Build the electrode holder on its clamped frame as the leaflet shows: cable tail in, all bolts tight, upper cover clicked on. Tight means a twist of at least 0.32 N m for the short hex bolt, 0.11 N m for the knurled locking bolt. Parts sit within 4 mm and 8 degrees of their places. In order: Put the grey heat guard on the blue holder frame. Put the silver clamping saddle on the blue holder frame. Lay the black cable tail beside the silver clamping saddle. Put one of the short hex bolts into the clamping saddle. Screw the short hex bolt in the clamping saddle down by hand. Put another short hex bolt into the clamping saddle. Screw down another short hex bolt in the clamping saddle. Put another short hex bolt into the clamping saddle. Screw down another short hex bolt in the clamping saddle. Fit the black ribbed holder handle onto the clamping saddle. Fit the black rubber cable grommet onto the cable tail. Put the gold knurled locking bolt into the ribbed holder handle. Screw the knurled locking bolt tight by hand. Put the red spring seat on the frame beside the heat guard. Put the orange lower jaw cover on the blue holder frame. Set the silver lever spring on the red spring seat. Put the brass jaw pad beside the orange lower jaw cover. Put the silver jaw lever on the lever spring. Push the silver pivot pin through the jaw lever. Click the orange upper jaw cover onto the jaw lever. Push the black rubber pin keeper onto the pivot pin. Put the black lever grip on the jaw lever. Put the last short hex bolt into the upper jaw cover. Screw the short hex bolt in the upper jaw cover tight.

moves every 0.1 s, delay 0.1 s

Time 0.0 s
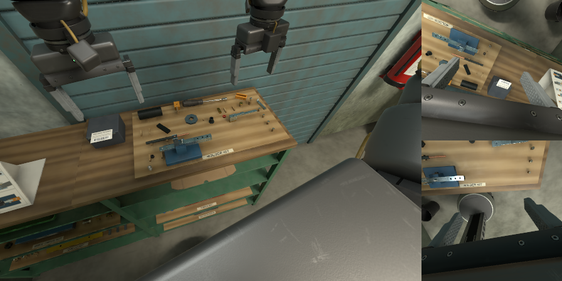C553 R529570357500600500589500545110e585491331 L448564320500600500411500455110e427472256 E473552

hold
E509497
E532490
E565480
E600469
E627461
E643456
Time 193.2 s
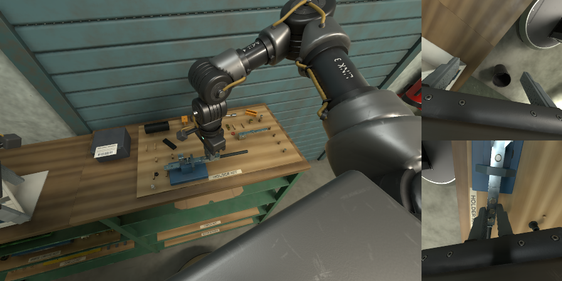C550 R499629339500600500441500580017e551534358 L385605291500600500564500423110e360512240 E473550

R500500500500546500500
R500500500500550500500e499501500
R500500500500551500500
R500500500500548500508
R500500500500532500500
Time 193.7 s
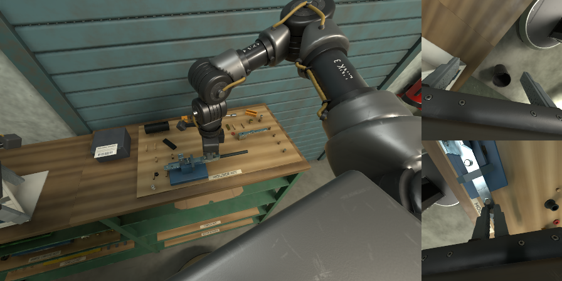C550 R499629339500600500500500600009e551535358 L385605291500600500564500423110e360512240 E473550

R500500500500511500500
R501500500500483500500
R501500499500462500500e500494499
R500500499500452500500
R500499500500450500500
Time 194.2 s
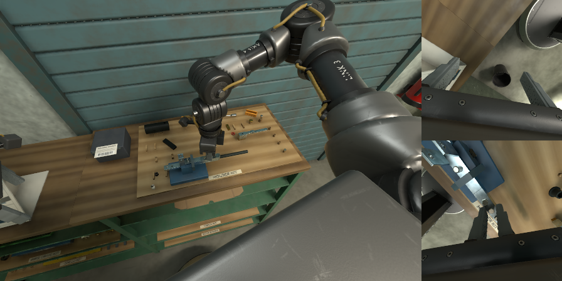C550 R499629339500600500504500600017e551535358 L385605291500600500564500423110e360512240 E473550

R500499500500448500500
R500500500500455500483
R500500500500487500500
R500500500500524500500e500499500
R500500500500546500500
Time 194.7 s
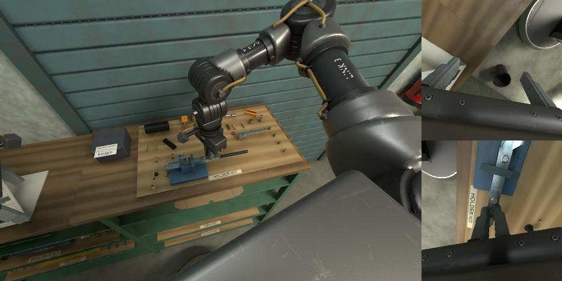C550 R499629339500600500440500580009e551534358 L385605291500600500564500423110e360512239 E473550

R500500500500551500500
R500500500500551500500
R500500500500548500510e500501500
R500500500500496500508
hold
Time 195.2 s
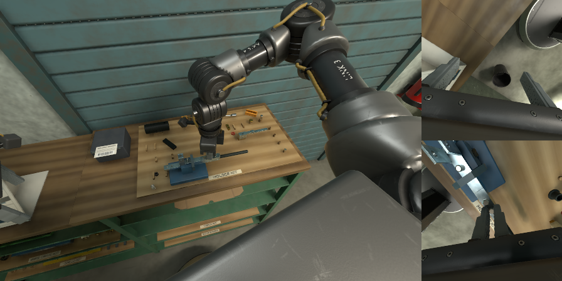C550 R499629339500600500521500598019e551535358 L385605291500600500564500423110e360512239 E473550

hold
hold
hold
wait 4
R501491500
R502482502e504481496
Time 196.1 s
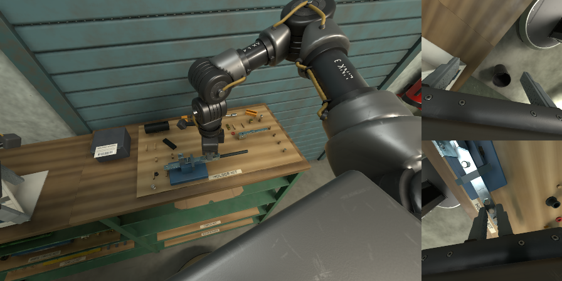C550 R499629339500600500497500600017e551534358 L385605291500600500564500423110e360512239 E473550

R509474509e515471494
R518471518e527472493
R528469527e539477492
R533469533
R533472532
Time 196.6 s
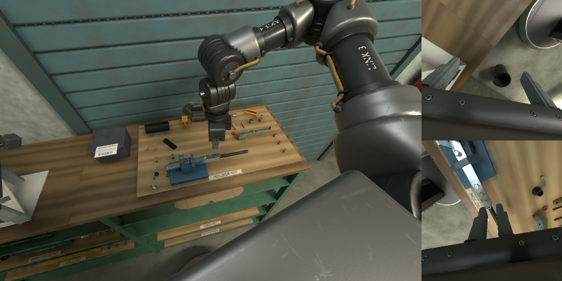C550 R507615347500600500497500600017e566522354 L385605291500600500564500423110e360512240 E473550

R529475529e531479487
R522481521e520480488
R514485515
R507493507
hold
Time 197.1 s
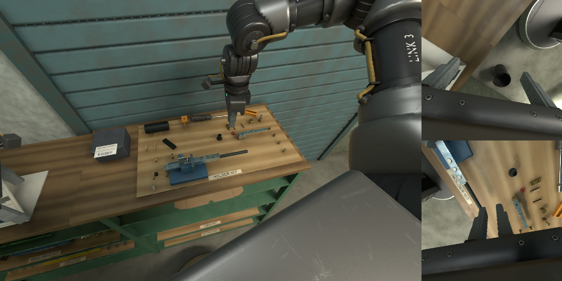C550 R518605358500600500497500600017e576516350 L385605291500600500564500423110e360512240 E473550

hold
hold
hold
B500500496
B500500486
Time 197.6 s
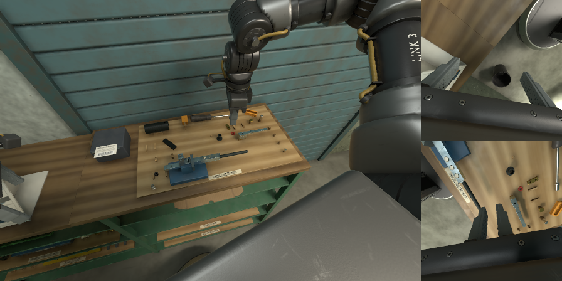C550 R519605359500600500497500600017e576516349 L385605291500600500564500423110e360512240 E473550

B500500469
R502500500 B500500453
L503499502 B500500440
R503500501 L503499502 B500500431
R502500500 B500500425
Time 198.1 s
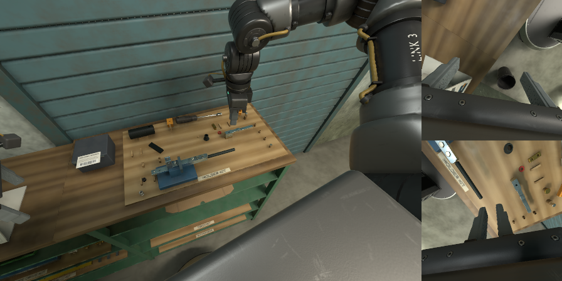C550 R519605359500600500497500600017e580516347 L385605291500600500564500423110e361512244 E473550

B500500425
B500500428
B500500434
B500500445
B500500459
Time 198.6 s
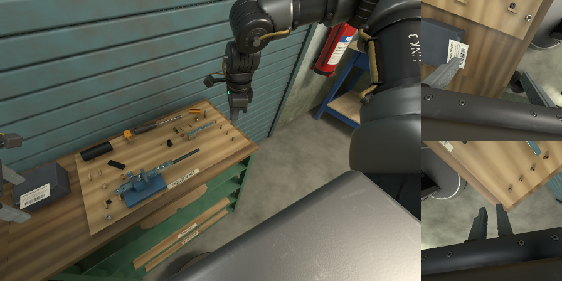C550 R519605359500600500497500600017e577516349 L385605291500600500564500423110e360512240 E473550

L499500499 B500500476
R497499499 L498500498
hold
hold
hold
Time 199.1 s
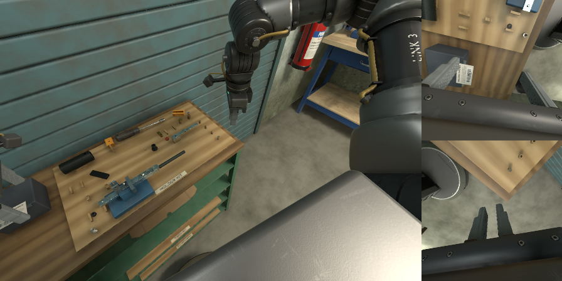C550 R519605359500600500497500600017e576516349 L385605291500600500564500423110e360512240 E473550

L501500500
hold
R500500500
hold
hold
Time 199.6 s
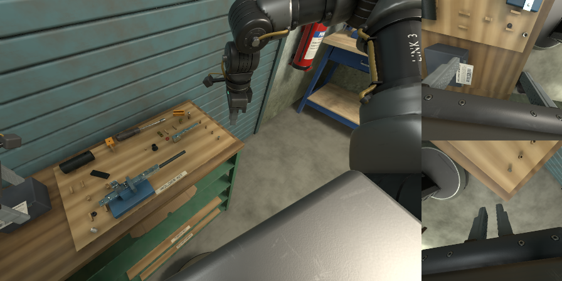C550 R519605359500600500497500600017e576516349 L385605291500600500564500423110e360512239 E473550

hold
L503503510502500499500
L505507522504501497500
L508513538507502495500
L509518550509502494460
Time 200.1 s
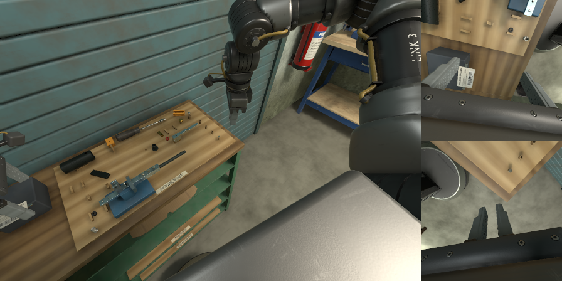C550 R519605359500600500497500600017e576516350 L386606295502600503563501423110e360514242 E473550

L511521558510503493460
L513522563511503492460
L513521563512503492460
L513521563513503492465e509527529
L513521563513503492500
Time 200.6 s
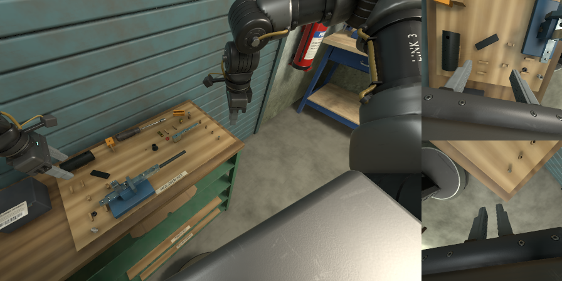C550 R519605359500600500497500600017e576516349 L392617326516597520560506420054e363528258 E473550

L513520564513503492500
L513520564513502492500
L513520563513502492500
L512520559512503493500
L511517554511503494500
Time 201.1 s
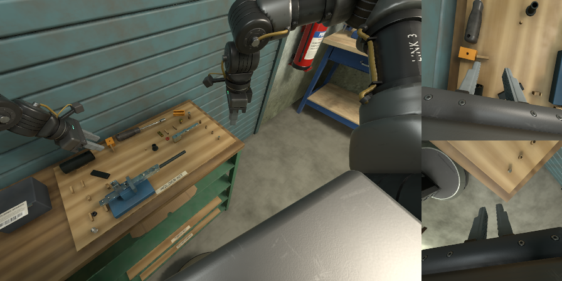C550 R519605359500600500497500600017e576516349 L398627354529589536558513419041e370541271 E473550

L509513543509502495500
L506509530507501496500
L503504515
L501501505
hold
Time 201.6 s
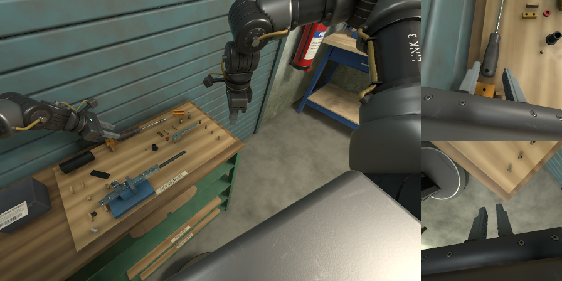C550 R519605359500600500497500600017e576516349 L402633373538581545556519419041e379554280 E473550

hold
hold
L503509505
L507517510
L510524513
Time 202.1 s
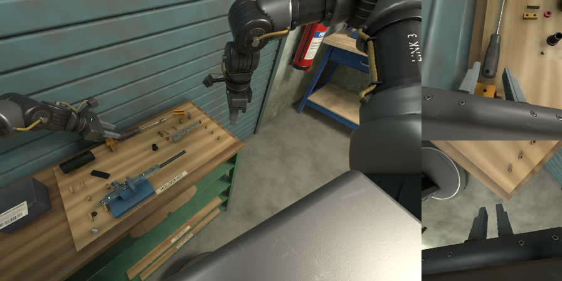C550 R519605359500600500497500600017e576516350 L403635374538581546556519420041e382557282 E473550

L510523513
L509519510
L506512507
L503506503
hold
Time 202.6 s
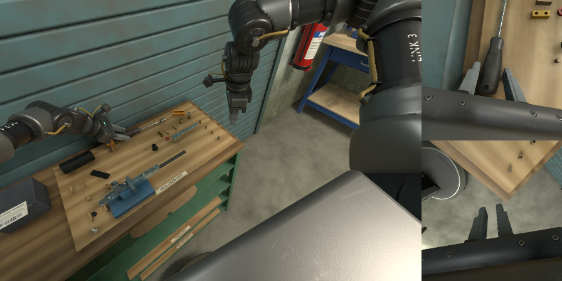C550 R519605359500600500497500600017e576516349 L407644379538581545556519420041e389563287 E473550

hold
hold
hold
L500499500500501500460
hold
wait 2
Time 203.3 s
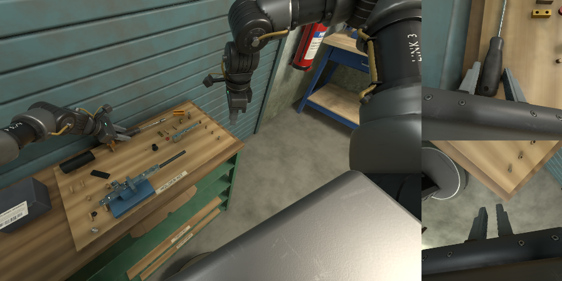C550 R519605359500600500497500600017e576516350 L407644379538581545556519419035e390564287 E473550

hold
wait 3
L500489500
L500478499500499499500
L502468496498495496500
L506468490494489492500
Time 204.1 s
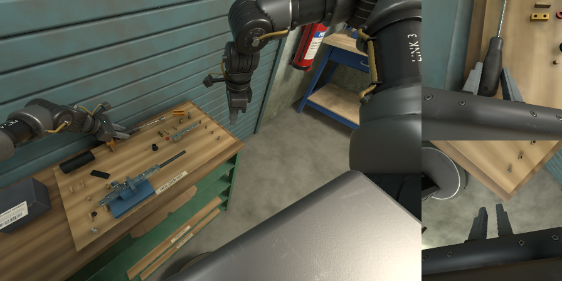C550 R519605359500600500497500600017e576516349 L407639379538581545557519420033e387559285 E473550

L510469484490481486500
L513472479487475481500
L515475476485472478500
L515475476485471478500
L516474476484471478500
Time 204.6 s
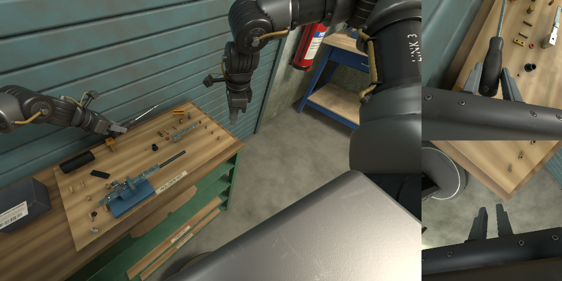C550 R519605359500600500497500600017e576516349 L412626371542579545581490442033e377553279 E473550

L516474476484471479500
L516475476484472479500
L516475476484472478500
L515475476483473478500
L515475476482473478500e487499485
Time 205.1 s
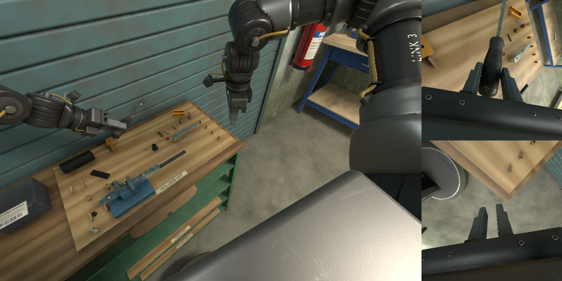C550 R519605359500600500497500600017e576516349 L420613359546576546586450496033e367554268 E473550

L516475476481473478500
L517475476482473478500
L516475477482473478500
L515475476481473478500
L516474476481474477500
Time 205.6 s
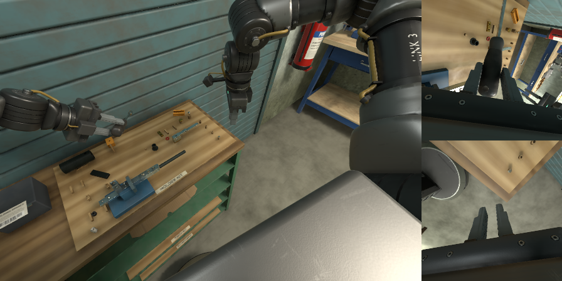C550 R519605359500600500497500600017e576516349 L428599347552571547547430554033e361555260 E473550

L515474477481474478500
L516475477480475478500
L516474476478475478500
L516475476478476477500
L516475477479476478500e495494492
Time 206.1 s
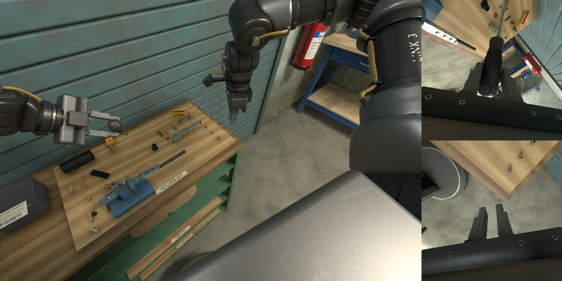C550 R519605359500600500497500600017e576516349 L435588336557568547497445584033e358555256 E473550

L515476476479476478500
L515475476479476478500
L514483479480478480500
L512493483484482484500
L507506490490489490500
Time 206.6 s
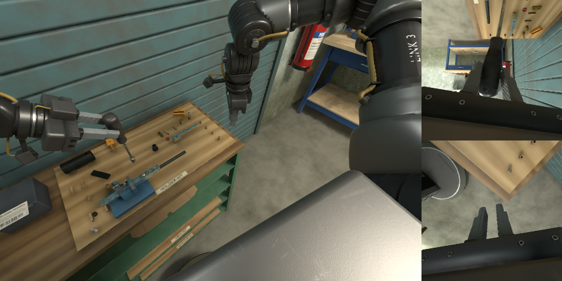C550 R519605359500600500497500600017e576516350 L442577324562563548445491583033e356554252 E473550

L503514496496495495500
L500513499
hold
hold
hold
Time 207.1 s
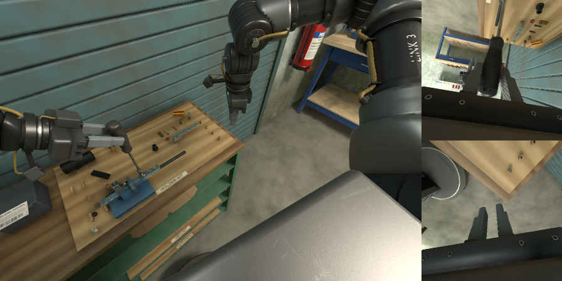C550 R519605359500600500497500600017e576516350 L444582322563561548439500579033e355558251 E473550

hold
hold
L500501500500499499500
L500502500500496498500
L500503500501495498500
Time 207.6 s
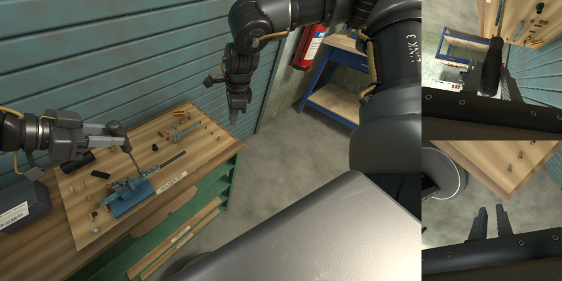C550 R519605359500600500497500600017e576516350 L444582322562561549438500579033e355558251 E473550

L500503500
L500503500500500500500
L500502500500502500500
L500501500500503500500
L500501500500504500500
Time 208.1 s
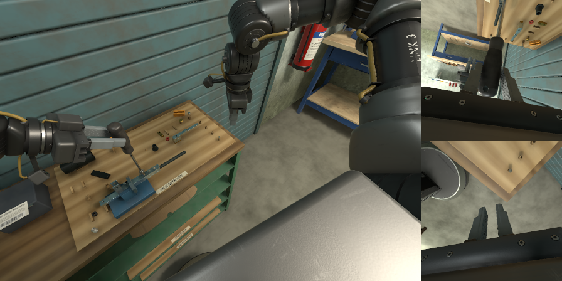C550 R519605359500600500497500600017e576516350 L444583322562560550437501577033e355560250 E473550

L500502500500505500500
L500502500500505500500
hold
L500500500501502500500
hold
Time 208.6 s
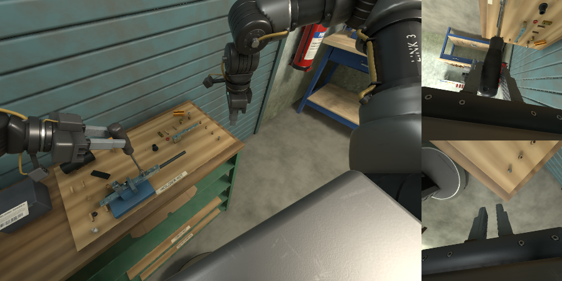C550 R519605359500600500497500600017e576516350 L444584322565560546442501581033e355561250 E473550

hold
hold
L500500500500502500500
L501501500500506500500
L501501500501509500500
L500501500501510500500
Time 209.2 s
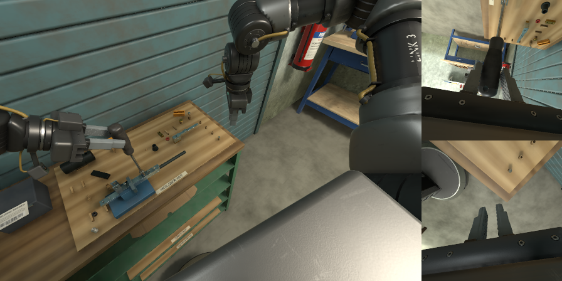C550 R519605359500600500497500600017e576516350 L444584322568560542447501585033e355561250 E473550

L500501500501511500500
L500502500500511500500
L501502500501511500500
L501502499501512500500
L500500500500499500500
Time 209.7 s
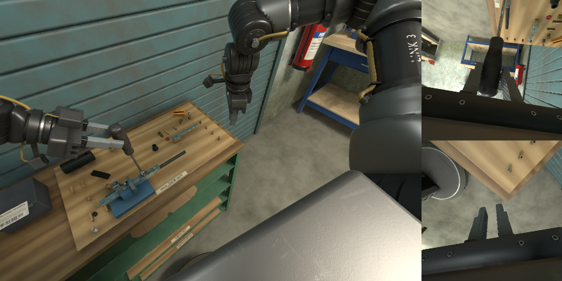C550 R519605359500600500497500600017e576516350 L444584322575560529464501593033e357561253 E473550

hold
L499500500500495500500
hold
hold
L500500500500504500500
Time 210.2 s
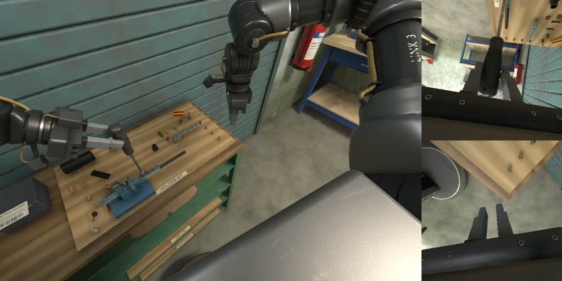C550 R519605359500600500497500600017e576516350 L444584322574559532459501591033e356561252 E473550

L500500500500508500500
L500500500500507500500
hold
hold
hold
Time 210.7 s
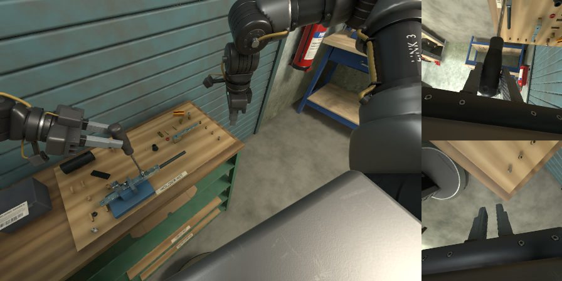C550 R519605359500600500497500600017e576516350 L444584322576559528465501594033e357561254 E473550

L500500500500496501500
L500500500500491501500
L500499500500490500500
L500499500500492500500
L500498500500493500500
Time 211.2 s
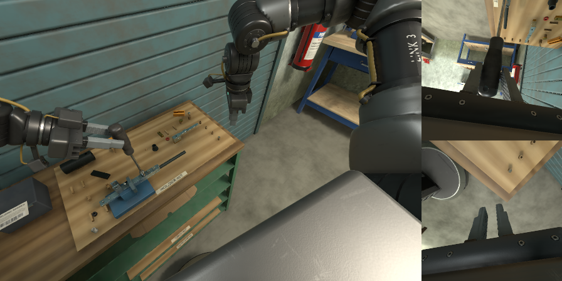C550 R519605359500600500497500600017e576516350 L444584322572560535455501590033e356561252 E473550

L500497500500494500500
L500496500500496500500
L500495499501497500500
L500494499
L499494500500499500500
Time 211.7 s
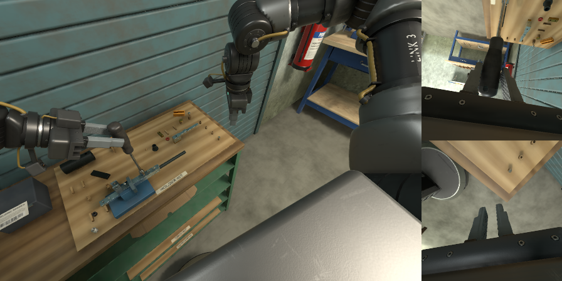C550 R519605359500600500497500600017e576516350 L444583322569560541448500585033e355561251 E473550

L500495500
hold
hold
hold
L502500501500506500500
